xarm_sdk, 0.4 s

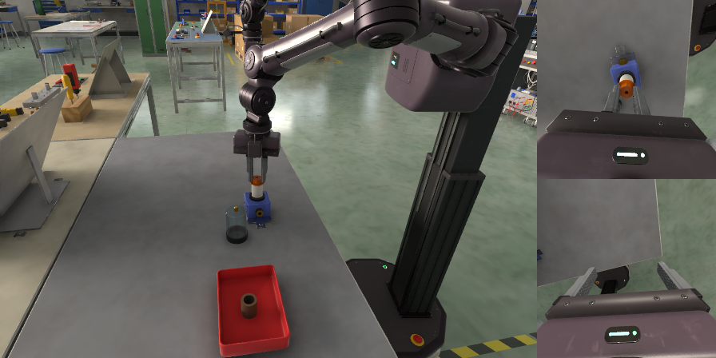R 553 -268 1125, 0 0 -100, 0 -100 0, 110. L 531 190 975, 0 0 -100, -99 14 0, 22. Camera 523 923 1400, -3 -86 -51, -100 2 2
right.set_servo_cartesian([553.3, -268.4, 1124.7, -180.0, 0.1, 0.0])
right.set_gripper_position(850)
left.set_servo_cartesian([531.2, 189.8, 974.7, -180.0, 0.1, -98.1])
left.set_gripper_position(173)

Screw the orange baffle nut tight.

right.set_servo_cartesian([552.8, -268.2, 1124.7, -180.0, 0.1, 0.0])
left.set_servo_cartesian([530.4, 189.7, 975.0, -180.0, 0.1, -150.1])
left.set_gripper_position(97)
